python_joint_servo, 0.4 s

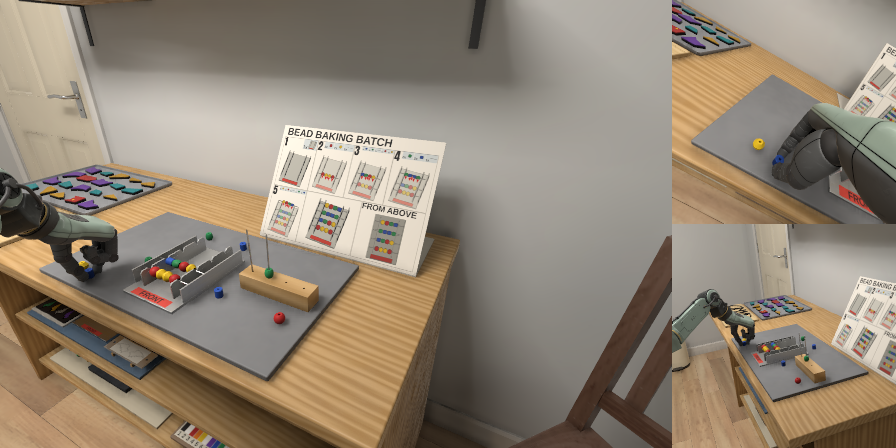R joints -33 -1 109 -19 -75 46, 518 239 793, 3 17 -98, 99 -17 0, 2, tips 19 39 149, 22 69 151, 8 53 83, -13 50 73. Torso joints 636. Base. Camera 90 -430 1208, 85 27 -45, 30 -95 1
arm.servo_j([-0.581, -0.015, 1.907, -0.325, -1.308, 0.797])
arm.gripper.move(0.002)
arm.move_thumb(0.019, 0.039, 0.149)
arm.move_index(0.022, 0.069, 0.151)
arm.move_middle(0.008, 0.053, 0.083)
arm.move_ring(-0.013, 0.050, 0.073)
torso.move(0.636)
base.move(0.000, 0.000, 0.000)

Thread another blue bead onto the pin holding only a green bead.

arm.servo_j([-0.448, -0.028, 2.043, -0.241, -1.390, 0.641])
arm.gripper.move(0.000)
arm.move_thumb(0.020, 0.046, 0.147)
arm.move_index(0.023, 0.062, 0.149)
arm.move_middle(0.008, 0.053, 0.082)
arm.move_ring(-0.013, 0.049, 0.073)
